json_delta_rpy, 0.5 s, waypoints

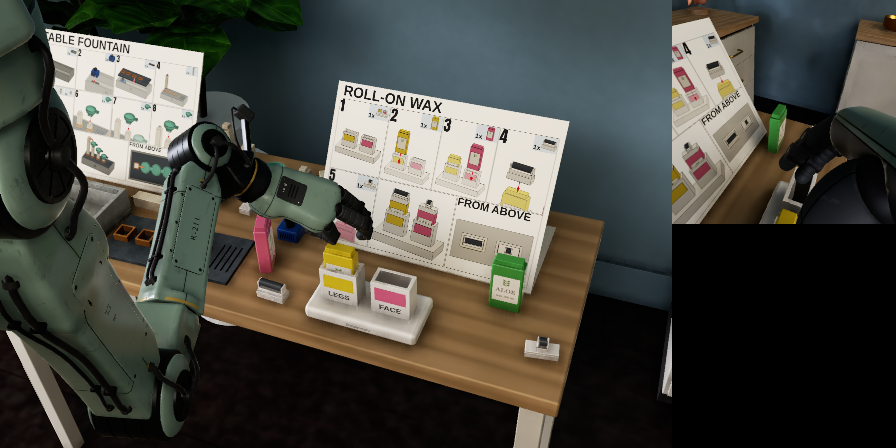R 638 37 193, 48 5 -87, 11 -99 1, 105, tips 19 -8 149, 31 117 150, 8 115 150, -13 48 79. Camera -174 -450 967, 67 39 -64, 46 -89 -6

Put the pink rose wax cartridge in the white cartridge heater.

{"arm": {"position": {"x": 27.0, "y": 98.2, "z": -24.9}, "rotation": {"roll": -2.5, "pitch": 17.0, "yaw": 9.9}, "grip": 0.59, "thumb": {"thumb_x": 0.1, "thumb_y": 20.7, "thumb_z": 0.0}, "index": {"index_x": 0.0, "index_y": -20.5, "index_z": -0.6}, "middle": {"middle_x": 0.0, "middle_y": -19.3, "middle_z": 0.0}, "ring": {"ring_x": 0.0, "ring_y": 0.0, "ring_z": 0.1}}}
